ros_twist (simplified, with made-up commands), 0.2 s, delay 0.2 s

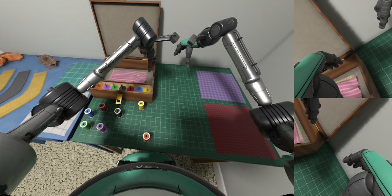R 616 -192 158, 8 2 -100, 89 44 8, 96, tips 15 -10 123, 21 103 125, 4 104 126, -12 105 121, -28 102 103. L 592 -14 157, 6 -2 -100, -100 1 -6, 96, tips 15 10 124, 21 -104 125, 4 -104 126, -13 -105 121, -28 -103 103. Base. Head 0 48. Camera 132 -1 483, 57 0 -82, 0 -100 0

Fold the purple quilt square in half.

right_twist: {linear: {x: 0.001, y: -0.004, z: 0.003}, angular: {x: 0.00, y: 0.00, z: 0.01}}
right_gripper: {position: 0.096}
right_thumb: {thumb_x: 0.000, thumb_y: 0.000, thumb_z: 0.000}
right_index: {index_x: 0.000, index_y: 0.000, index_z: 0.000}
right_middle: {middle_x: 0.000, middle_y: 0.000, middle_z: 0.000}
right_ring: {ring_x: 0.000, ring_y: 0.000, ring_z: 0.000}
right_little: {little_x: 0.000, little_y: 0.000, little_z: 0.000}
left_twist: {linear: {x: 0.001, y: -0.005, z: -0.001}, angular: {x: 0.00, y: 0.00, z: 0.00}}
left_gripper: {position: 0.096}
left_thumb: {thumb_x: 0.000, thumb_y: 0.000, thumb_z: 0.000}
left_index: {index_x: 0.000, index_y: 0.000, index_z: 0.000}
left_middle: {middle_x: 0.000, middle_y: 0.000, middle_z: 0.000}
left_ring: {ring_x: 0.000, ring_y: 0.000, ring_z: 0.000}
left_little: {little_x: 0.000, little_y: 0.000, little_z: 0.000}
cmd_vel: {linear: {x: 0.000, y: 0.000}, angular: {z: 0.00}}
head: {pan: 0.00, tilt: 0.00}
